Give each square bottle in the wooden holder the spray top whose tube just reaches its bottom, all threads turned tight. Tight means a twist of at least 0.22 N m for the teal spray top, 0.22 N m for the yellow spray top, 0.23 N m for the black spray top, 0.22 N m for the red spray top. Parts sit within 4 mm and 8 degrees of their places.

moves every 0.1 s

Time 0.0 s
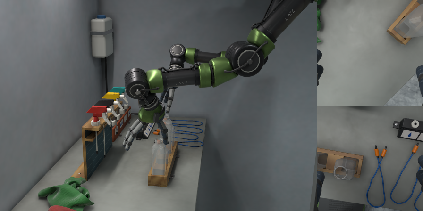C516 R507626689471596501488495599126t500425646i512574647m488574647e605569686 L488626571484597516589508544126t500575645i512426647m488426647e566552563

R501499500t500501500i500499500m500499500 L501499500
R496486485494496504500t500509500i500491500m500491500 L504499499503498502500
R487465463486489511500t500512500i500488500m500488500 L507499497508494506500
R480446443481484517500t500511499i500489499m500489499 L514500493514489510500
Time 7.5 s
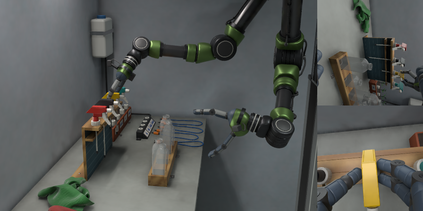C516 R449607658448585507515501599018t500482645i512517647m488517647e567559673 L537614563410539520466409524126t500575645i512426647m488426647e617559614

Rt500505500i500495500m500495500
Rt500503499i500498499m500498499
Rt500511495i500492497m500492497
R502499499t500519491i500486494m500485494
R508496498501500500500t500521490i500483493m500483493
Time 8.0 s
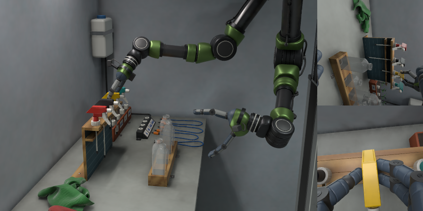C516 R449607658448585507515501599014t500485645i512516646m488516647e567559673 L537614563410539520466409524126t500575645i512426647m488426647e617559614

R517493497502501499500i500482493m500482493
R531491494504501499500
R543491490504499499500i500483493
R557494483504493500500
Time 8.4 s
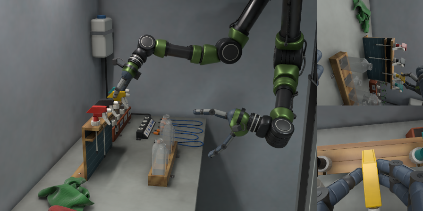C516 R456605656449586510515497599013t500485644i512515646m488515646e574563672 L537614563410539520466409524126t500575645i512426647m488426647e617559614

R565496475502485500500
R563497460501477500500
R557498449500472500500
R552500443500470500500
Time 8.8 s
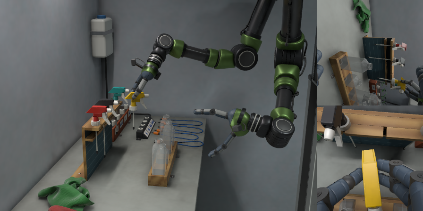C516 R474604647448585503498495600013t500485644i512515646m488515646e589570671 L537614563410539520466409524126t500575645i512426647m488426647e617559614

R551503444500470499500
R554507453500474499500
R556509464500479500500
R551510477500485500500
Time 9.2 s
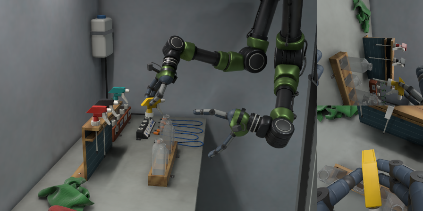C516 R493606629450585486465494594013t500485644i512515646m488515646e598572671 L537614563410539520466409524126t500575645i512426647m488426647e617559613

R541508486499489500500
R526505493
hold
hold
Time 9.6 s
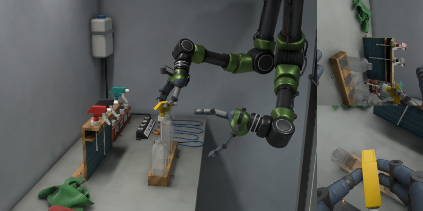C516 R503608625451585481457495590013t500485644i512515646m488515646e606573672 L537614563410539520466409524126t500575645i512426647m488426647e617559613

hold
hold
hold
R501506500500500499500
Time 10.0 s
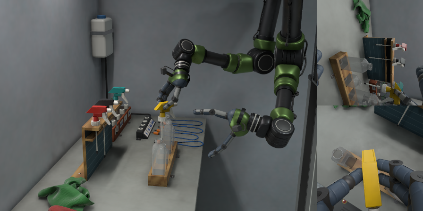C516 R504608625451585481456495590013t500485644i512515646m488515646e606573672 L537614563410539520466409524126t500575645i512426647m488426647e617559613

R501514500500500498500
R501525500
R501534500
R501544500
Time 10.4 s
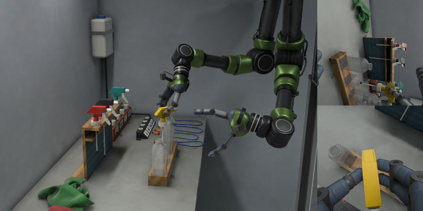C516 R504614625453586481456496590013t500485644i512515646m488515646e606573672 L537614563410539520466409524126t500575645i512426647m488426647e617559613

R501549500
R501544500
R502534500
R502520500
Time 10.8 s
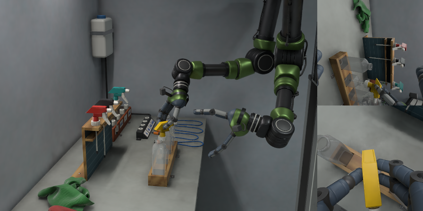C516 R504630625453586481456496590013t500485644i512515646m488515646e606573672 L537614563410539520466409524126t500575645i512426647m488426647e617559613

R502510500
hold
hold
hold
R501499500500501500500
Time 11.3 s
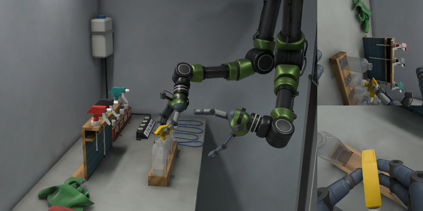C516 R504632625453586481456496590013t500485644i512515646m488515646e606573672 L537614563410539520466409524126t500575645i512426647m488426647e617559613

R501500499499506500500
R502501499499511500500t500519492m500482492
R502501498499517500500
R502501497499521501500
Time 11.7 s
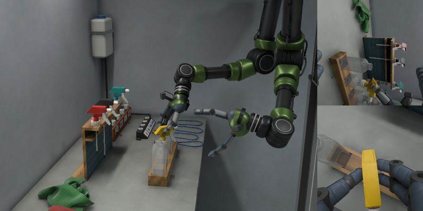C516 R504633625452586485465497594013t500485645i512515646m488515646e608574672 L537614563410539520466409524126t500575645i512426647m488426647e617559613

R502501498500523501500
R502502497500524500500
R501500497500524500500
R501501497500524500500
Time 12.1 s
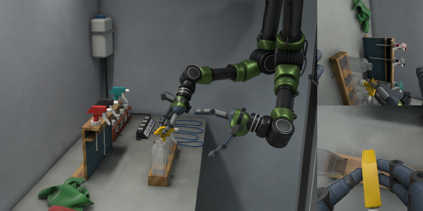C516 R504633624449586498492497600013t500485645i512515646m488515646e611574672 L537614563410539520466409524126t500575645i512426647m488426647e617559613

R501501498500524501500
R501501497500523501500
R501502497500523501500
R500503497499521501500
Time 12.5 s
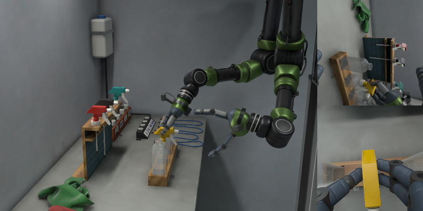C516 R504634624450586511515497599013t500485645i512515646m488515646e612574672 L537614563410539520466409524126t500575645i512426647m488426647e617559613

R500503497499519501500
R500504498499517500500
R501504498500514500500
R501504499500512500500
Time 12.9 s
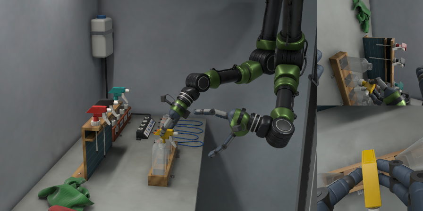C516 R504635624453586520536497593013t500485645i512515646m488515646e610574671 L537614563410539520466409524126t500575645i512426647m488426647e617559613

R501504499500508500500
R501499500500497500500
R501499501
hold
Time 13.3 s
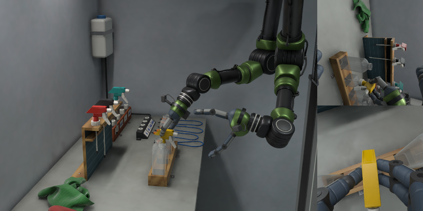C516 R504635624454586523540497592013t500485645i512515646m488515646e610574670 L537614563410539520466409524126t500575645i512426647m488426647e617559613

hold
hold
hold
R501500500500502500500t500510497i500491497m500491497
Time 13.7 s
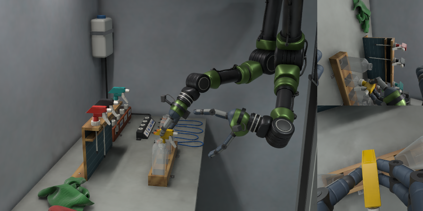C516 R504635624454586522538497592013t500485645i512515646m488515646e610574671 L537614563410539520466409524126t500575645i512426647m488426647e617559613

R501500500500503500500t500501500i500499500m500499500
R501500499500504500500t500499500i500502500m500501500
Rt500498500i500503500m500502500
R501500499500503500500t500497500i500503500m500503500
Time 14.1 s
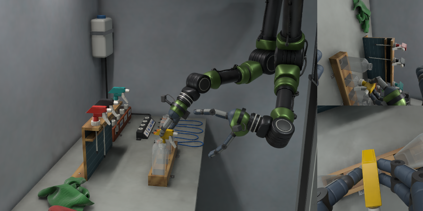C516 R504635624454586523541497591018t500483645i512517647m488517647e610574670 L537614563410539520466409524126t500575645i512426647m488426647e617559613

R500498500501502499500t500492500i500507500m500508500
R500488500504499496500t500483500i500515500m500516500
R502477503508495492500t500477500i500522500m500522500
R508467515515490485500t500474500i500526500m500526500
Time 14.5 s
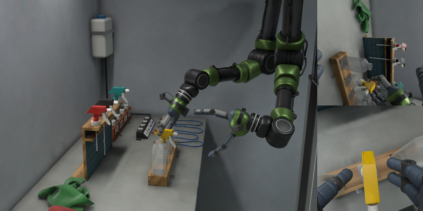C516 R504631624459587527540490591056t500462646i512535647m488536647e608574669 L537614563410539520466409524126t500575645i512426647m488426647e617559613

R515462530521485479500t500473500i500527500m500527500
R522463546525482475500t500475500i500526499m500523499
R526470553525482474500t500479501i500524500m500525499
R524491544521486479500
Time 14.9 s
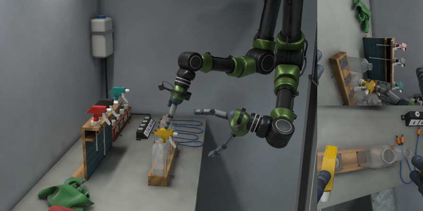C516 R511621638474586544515459590120t500432647i512569647m488569647e605573668 L537614563410539520466409524126t500575645i512426647m488426647e617559613

R519512525515490485500t500491499i500509499
R513519497t500495499
R506514473
R493506460
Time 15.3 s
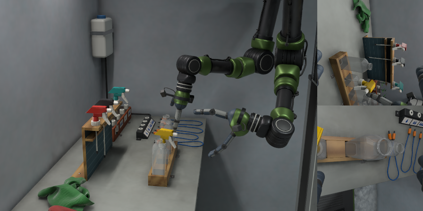C516 R515625639479584551505449586126t500425646i512574646m488574647e603573667 L537614563410539520466409524126t500575645i512426647m488426647e617559613

R479502460
R465501470
R456500484
R453500502t500499499
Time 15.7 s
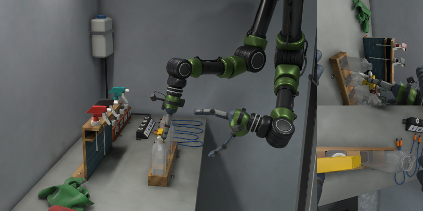C516 R505626629480583551505448586126t500426646i512574646m488574647e592569659 L537614562410539520466409524126t500575645i512426647m488426647e617559613

R457499518
R467500534
R481500544t500499500
R498500548
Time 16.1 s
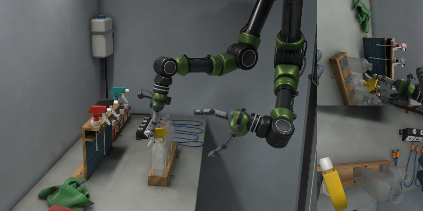C516 R493626639480584551505449586126t500423645i512574646m488574647e584567659 L537614562410539520466409524126t500575645i512426647m488426647e617559613

R515500547t500501501
R531500538
R542499526t500503501
R548499509t500503501
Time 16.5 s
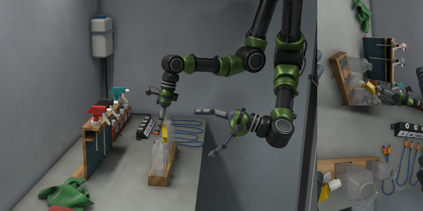C516 R500626650480584550505450586126t500424645i512574646m488574647e594571666 L537614563410539520466409524126t500575645i512426647m488426647e617559614

R548500493
R542500476
R532500463
R515500454
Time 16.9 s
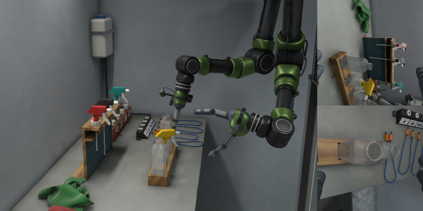C516 R515626643479584551505449586126t500426646i512574646m488574647e604573668 L537614563410539520466409524126t500575645i512426647m488426647e617559613

R499500451t500499499
R481500456t500498499
R467500465
R457500480t500497499
